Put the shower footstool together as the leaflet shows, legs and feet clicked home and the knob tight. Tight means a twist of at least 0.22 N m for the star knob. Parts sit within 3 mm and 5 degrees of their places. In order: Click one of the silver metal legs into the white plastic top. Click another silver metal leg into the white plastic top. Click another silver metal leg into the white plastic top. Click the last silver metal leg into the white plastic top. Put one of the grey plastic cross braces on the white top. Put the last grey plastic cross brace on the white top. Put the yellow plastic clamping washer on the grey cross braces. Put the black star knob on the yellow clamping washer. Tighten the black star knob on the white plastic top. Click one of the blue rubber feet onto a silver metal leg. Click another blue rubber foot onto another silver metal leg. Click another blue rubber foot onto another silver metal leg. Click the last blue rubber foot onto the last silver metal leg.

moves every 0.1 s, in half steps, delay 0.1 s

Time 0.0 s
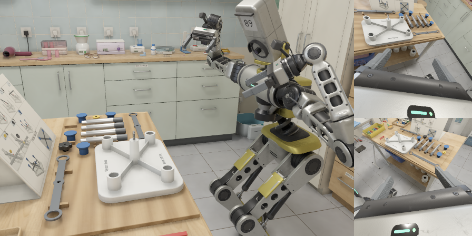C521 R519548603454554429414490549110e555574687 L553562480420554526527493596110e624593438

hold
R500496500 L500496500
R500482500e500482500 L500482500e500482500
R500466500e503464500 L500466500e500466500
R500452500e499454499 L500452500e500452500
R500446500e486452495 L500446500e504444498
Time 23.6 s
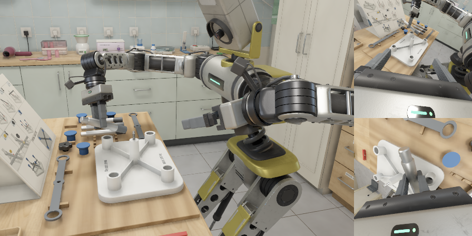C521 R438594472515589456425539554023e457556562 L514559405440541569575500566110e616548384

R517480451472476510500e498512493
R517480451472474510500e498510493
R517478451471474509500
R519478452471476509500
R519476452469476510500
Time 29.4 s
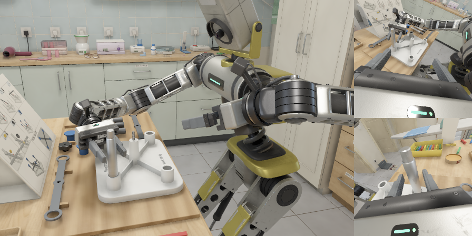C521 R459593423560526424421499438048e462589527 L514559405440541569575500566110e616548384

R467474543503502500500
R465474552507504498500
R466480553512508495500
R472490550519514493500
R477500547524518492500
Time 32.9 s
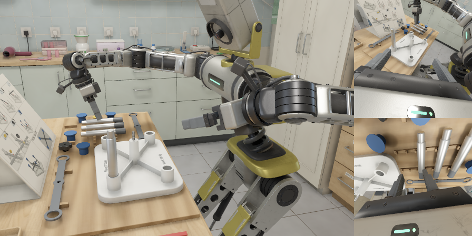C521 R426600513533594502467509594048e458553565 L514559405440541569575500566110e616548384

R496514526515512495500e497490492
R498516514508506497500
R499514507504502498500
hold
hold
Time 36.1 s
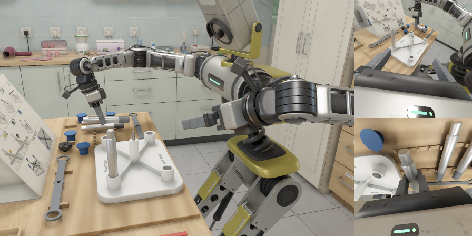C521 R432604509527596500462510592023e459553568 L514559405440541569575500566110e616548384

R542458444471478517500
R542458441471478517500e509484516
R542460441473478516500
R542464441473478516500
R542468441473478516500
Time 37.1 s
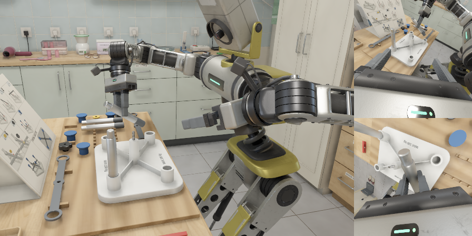C521 R455586478505590457423531556023e461550573 L514559405440541569575500566110e616549384

R545476441473476516500
R545476441473478516500
R544476442471478517500
R545478444471478517500
R546482442471478517500e490508478
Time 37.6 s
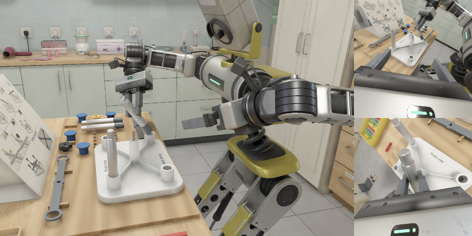C521 R467580463504577436409529530023e459552569 L514559405440541569575500566110e616549384

R548484444471478517500e490506478
R548490444473478516500
R547494445473478516500
R547496445473478518500
R547496445473478518500
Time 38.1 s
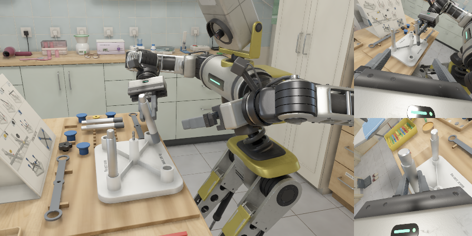C521 R480577448508559420402519504023e456556562 L514559405440541569575500566110e616548384

R548496446473478516500
R545500449474480514500
R540506455477482514500
R531512466482486511500
R520518478488490508500
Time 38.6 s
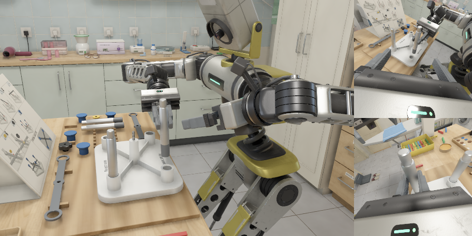C521 R492577435516541410401503483023e454565550 L514559404440541569575500566110e616548384

R511518488493494505500
R503514497
R500508500
Re500496500
hold
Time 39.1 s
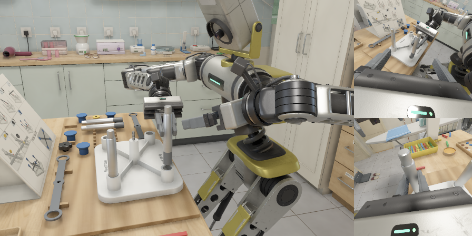C521 R494581432519538409402500480023e455570548 L514559405440541569575500566110e616548384

hold
R500506500
R499512499
R499516499
R499520499
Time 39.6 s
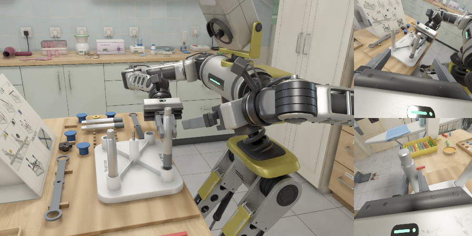C521 R493583432519538409402500480023e455571548 L514559405440541569575500566110e616548384

R500526500500502500500
R500534500
R500542500
R500540500e506522505
R500534500
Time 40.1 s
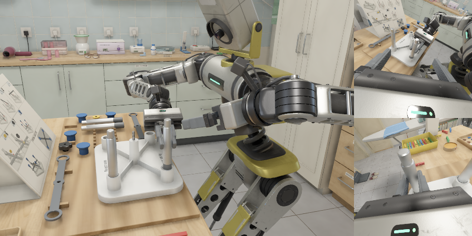C521 R493591432518538409402500481023e457577549 L514559404440541569575500566110e616548384

R500530500
R500522500
R497526500
R499526499
R499524499
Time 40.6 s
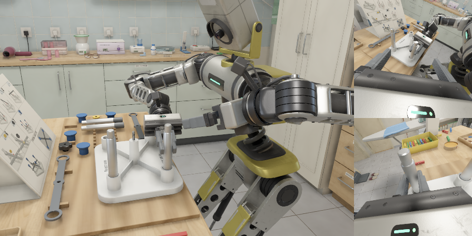C521 R494594432518536408402499480023e458580550 L514558405440541569575500566110e616548384

R499516499
R499508499
R500500500
R500494500
R500492500
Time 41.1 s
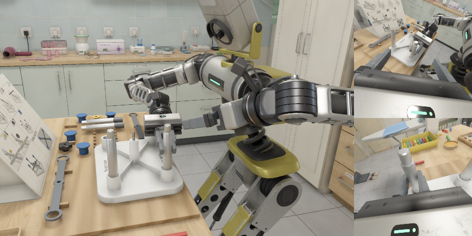C521 R493594432518537409402500481023e458581549 L514559405440541569575500566110e616549384

hold
hold
R501494501
hold
R501500501
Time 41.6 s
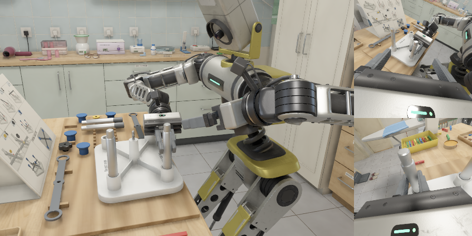C521 R493593432518537409402501481023e457580549 L514558404440541569575500566110e616549384

R500504500500498503524
R500504500
hold
hold
R500500503
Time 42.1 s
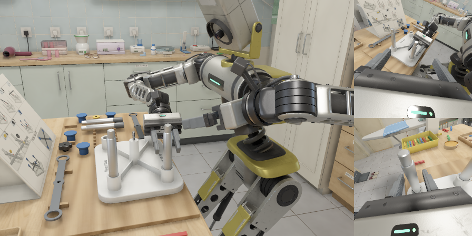C521 R493594432518537409402499480047e457579549 L514559405440541569575500566110e616549384

R497492519
R492482536
R487474550501502499500e502460555
R482470559505504497500e505450563
R475472564511508494500e509444567
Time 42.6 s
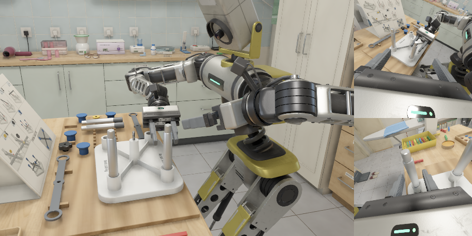C521 R491589440517538409402500481047e457575557 L514558405440541569575500566110e616548384

R468476563514512491500e515444564
R458484559519518488500e517446559
R452488556523522486500
R452490556525522484500
R452490556526522483500
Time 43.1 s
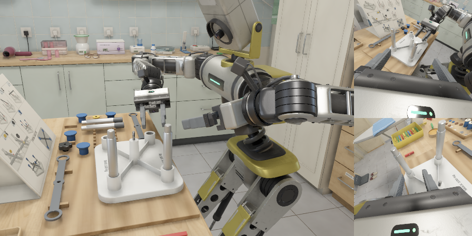C521 R481584457509551415401512497047e461561573 L514559405440541569575500566110e616548384

R449492557526524483500
R452494556527524484500
R452500556526522483500
R452508556525522484500
R452516556525524484500e517482520
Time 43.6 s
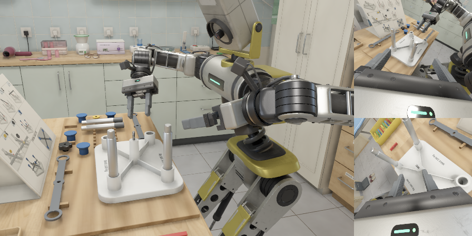C521 R468583472501569428406525522047e467554582 L514559404440541569575500566110e616548384

R454522558526524486500
R454526558527522484500
R454528558526522483500
R455526559525524484500
R455526559526524486500
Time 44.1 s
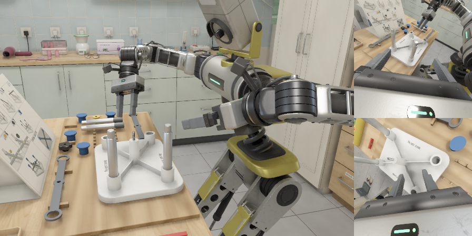C521 R455589487499584446417530548047e470551587 L514559405440541569575500566110e616548384

R455526559527522484500
R455526559526522483500
R455524559525524484500
R455522559526524486500
R456518558526522486500
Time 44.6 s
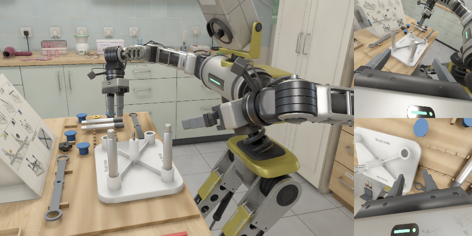C521 R443596503503594467435527571047e471551587 L514559405440541569575500566110e616548384

R458514559526522483500
R458510559526524483500e489488485
R456510558526524486500e486484480
R455506559526524486500
R458506559527522484500
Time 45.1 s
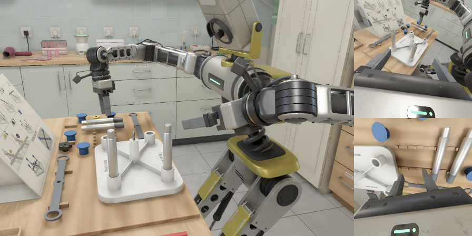C521 R431599519512599489455516588047e468549583 L514559405440541569575500566110e616548384

R461508556525522484500
R463512550522520487500
R471516541516516491500
R480518528514510494500
R489516515508506497500
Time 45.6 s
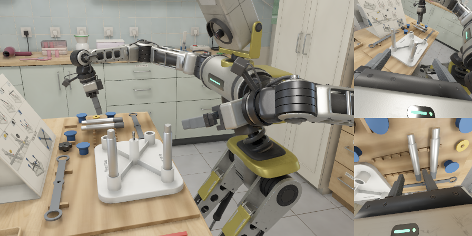C521 R422602532524597504473502596047e464549577 L514559405440541569575500566110e616548384

R495512506504502498500
R499508501
hold
hold
hold
R500516500
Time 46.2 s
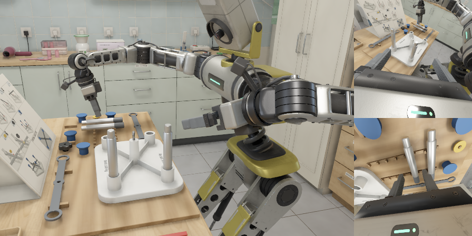C521 R421604533525597507474500597047e463550575 L514559405440541569575500566110e616548384

R500532500
R500548500
R500554500
R500554500
R500546500
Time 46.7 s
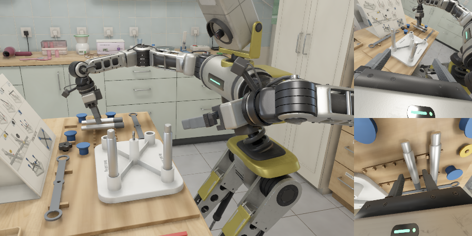C521 R421613533525596507474500597047e462553575 L514559405440541569575500566110e616548384

R500534500
R500524500
R500514500
hold
hold
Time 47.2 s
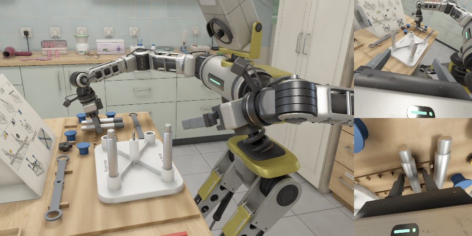C521 R421622533525597507474500597047e462557575 L514559405440541569575500566110e616548384

R500500500500500500460
R500500500500500500460
R500500500500500500470
hold
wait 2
R500486500
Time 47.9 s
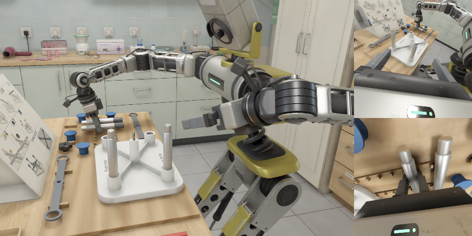C521 R421622533525597507474500597023e462557575 L514559405440541569575500566110e616548384

R500472500
R500458497497498503500
R501454493495496503500
R505454486489492506500
R506460478484486509500
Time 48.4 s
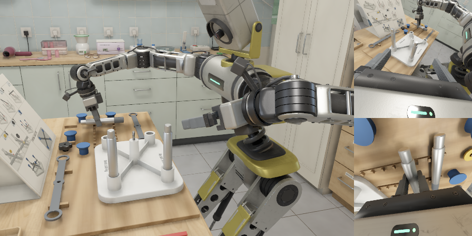C521 R421614532523597505473501596023e463554576 L514559405440541569575500566110e616548384

R506468473477482514500
R507474466473480516500
R508478464473478516500
R509480465473478516500
R511480464471478517500
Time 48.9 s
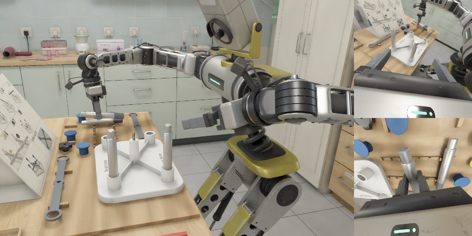C521 R423606525512599488456516588023e467553583 L514559405440541569575500566110e616548384

R511480464473478518500e520496523
R509478465474478517500e518498522
R509476465473478516500
R511478464471478517500
R511480464471478517500
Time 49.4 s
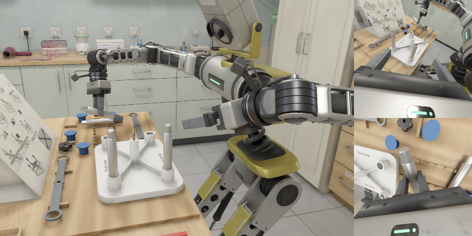C521 R426600515502594465436528571023e472553589 L514558404440541569575500566110e616548384

R511476464471478517500
R511476464471478517500
R512476465471478517500
R514476464473478516500
R512474465474478517500
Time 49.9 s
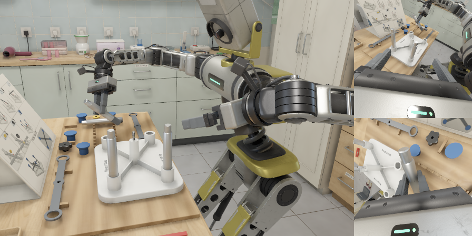C521 R429594506497581441419532548023e476556593 L514559405440541569575500566110e616548384

R512474465473478518500
R514476467471478517500
R515474465471478517500
R514474467473478516500
R514474467474476517500
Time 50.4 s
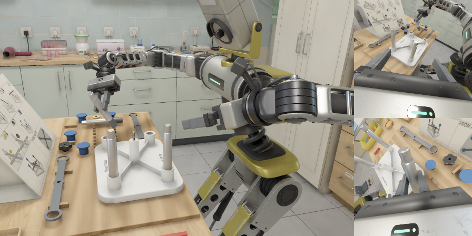C521 R432588496500563423406527523023e478559595 L514559405440541569575500566110e616548384

R514474467471476517500
R515474468471478517500
R515474468471478517500
R517476469474478517500
R515480471475480516500
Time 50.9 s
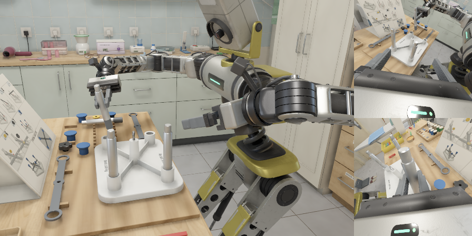C521 R436581488509542410401514497023e477563593 L514559405440541569575500566110e616548384

R513486474477482514500
R510498480482486511500
R509508487488490508500
R505514494493494505500
R501514499e499502499
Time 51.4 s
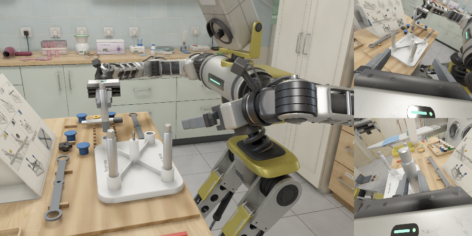C521 R440578482519527406402501481023e474569590 L514559405440541569575500566110e616548384

R500508500
hold
hold
R500506500
R500512500
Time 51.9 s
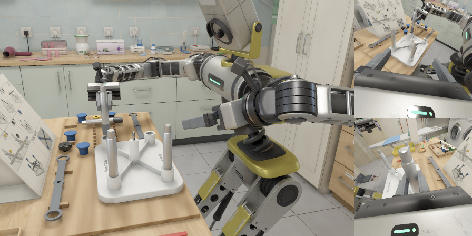C521 R440580481520526405402500480023e474569590 L514559405440541569575500566110e616548384

R501518501
R501520501
R500526500
R499532499
R500540500
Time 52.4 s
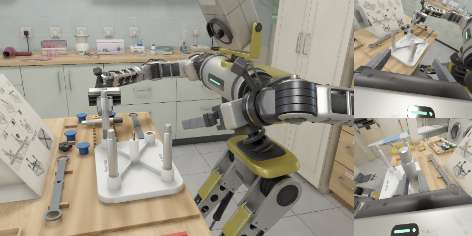C521 R440586481520526406402500480023e475571590 L514559405440541569575500566110e616548384

R500542500
R500536500
R500530500
R500522500
R500528500
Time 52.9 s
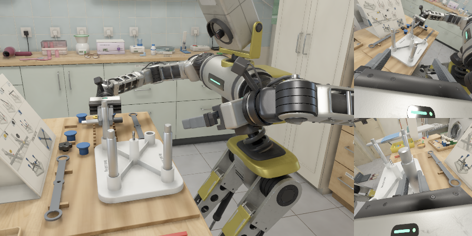C521 R440593482519525405402500480023e475575589 L514558405440541569575500566110e616548384

hold
hold
R500518500
R500510500
R500502500
R500494500
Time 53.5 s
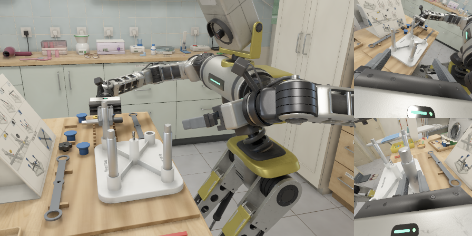C521 R440594481519525405402500480023e475575589 L514559405440541569575500566110e616548384

hold
R500492500503500500500
hold
hold
hold
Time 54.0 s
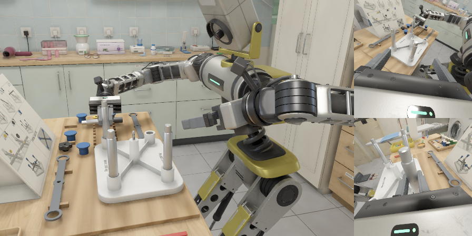C521 R440593481519526405402500480023e475575589 L514558404440541569575500566110e616549384

R500502503
R500504503500500500525
R500504503
hold
R500504500
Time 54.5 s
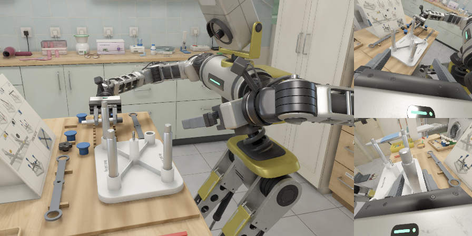C521 R440593482519526405402499480048e475575589 L514558405440541569575500566110e616548384

R500500503
R498492517
R492480536
R489474552501502499500
R486474557505504497500
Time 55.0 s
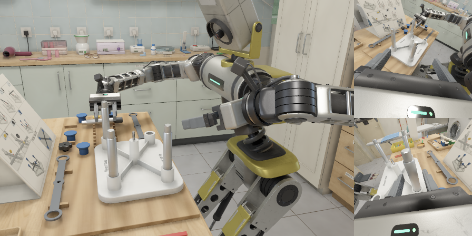C521 R439591487519526405402500480048e477573591 L514559405440541569575500566110e616548384

R486482555511508494500
R483490549516512491500
R482500541522518485500
R482508535526520483500
R485512532526522483500
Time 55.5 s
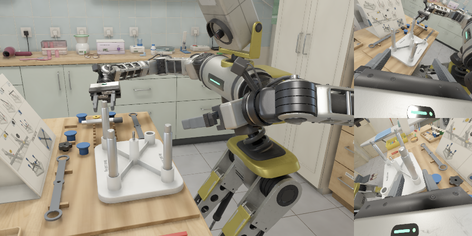C521 R434588500511538408401511492048e482567597 L514559405440541569575500566110e616548384

R485512532527522484500
R483514533529522483500
R483512533527522482500
R483512533526522483500e499478501
R485512535527522484500e497478500
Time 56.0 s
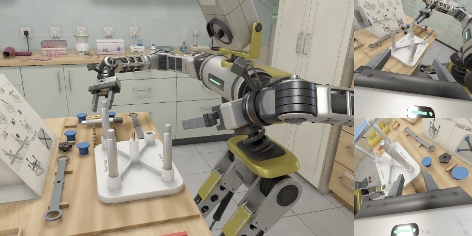C521 R430591509501559419405525517048e484562600 L514559405440541569575500566110e616548384

R485512535529522483500e497490497
R486512533527522482500e493494496
R486512533526522483500
R486510536527522484500
R486510536529522483500
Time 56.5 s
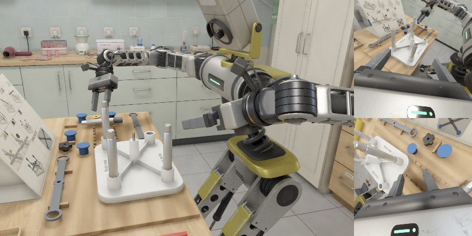C521 R426594518497577437415532543048e483559599 L514559405440541569575500566110e616549384

R488510535529522483500
R488510535529522483500
R489510536526522483500
R488510537526522483500
R488508537529522483500
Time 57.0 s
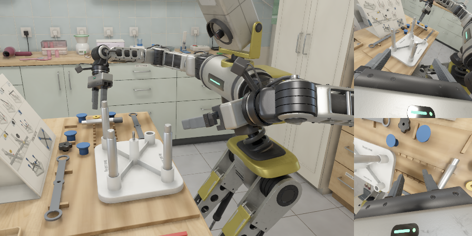C521 R423597528500591458432530567048e479557596 L514559405440541569575500566110e616548384

R489508536529520483500
R491508535527520484500
R489508536526522483500
R489506536527522482500
R491506535529522483500
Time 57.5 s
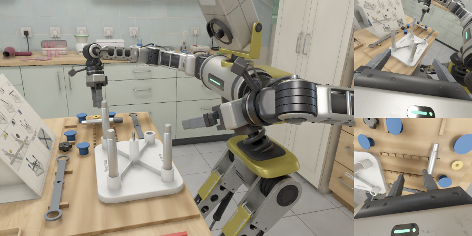C521 R420599537509598482451520585048e473555590 L514559405440541569575500566110e616548384

R491506535527522484500
R491508535527520484500
R492510533525518484500
R494514524519516488500
R495518517514512491500
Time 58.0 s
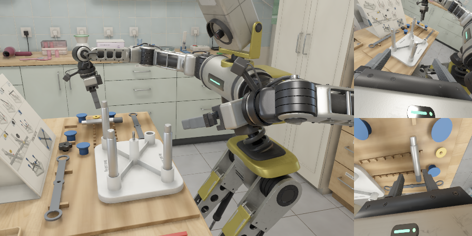C521 R417601546522598503470504595048e467554583 L514559404440541569575500566110e616548384

R496518510508506497500
R499514504504502498500
hold
R500502500
hold
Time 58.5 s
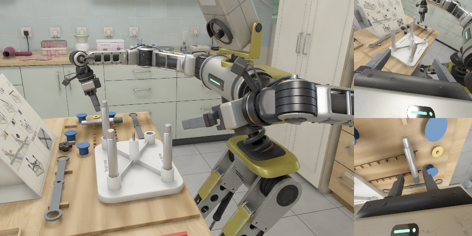C521 R417604548525596507474500597048e465555580 L514559405440541569575500566110e616548384

hold
R500516500
R500534500
R500550500
R500554500
R500552500
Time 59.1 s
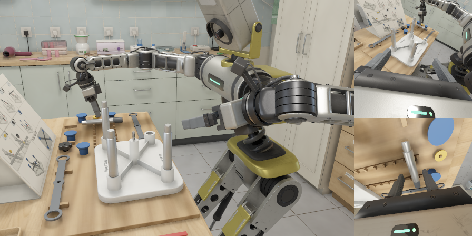C521 R417612548525596507474500597048e466557580 L514559405440541569575500566110e616548384

R500546500
R500536500
R500524500
R500512500
hold
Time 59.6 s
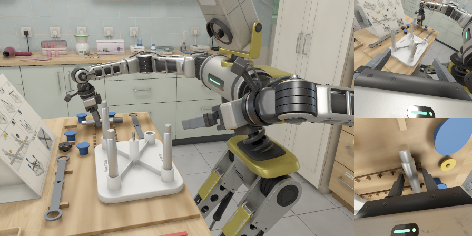C521 R417622548525596507474500597048e465561580 L514559405440541569575500566110e616548384

hold
R500500500500500500460
R500500500500500500460
R500500500500500500460
R500500500500500500476
